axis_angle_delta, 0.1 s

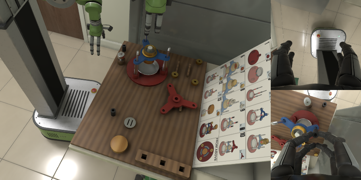R 501 -85 1038, 0 1 -100, -7 100 0, 11, tips 18 -14 146, 18 13 146, -18 5 143, -18 -6 143. L 208 161 696, 0 0 -100, 0 -100 0, 126, tips 18 74 147, 18 -74 147, -18 -74 147, -18 74 147. Base. Camera 483 -732 1526, -2 58 -81, 99 11 6

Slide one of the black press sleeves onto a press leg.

right position: 0.0 0.0 -2.7; rotation: -0.35 -0.94 -0.03 0.1; gripper: 0.0; thumb: 0.0 1.3 -0.6; index: 0.0 -1.9 -0.9; middle: 0.0 -1.1 -0.6; ring: 0.0 1.1 -0.6
left position: 0.0 0.0 0.0; rotation: 0.95 -0.31 -0.05 0.1
base: 0.0 0.0 0.0
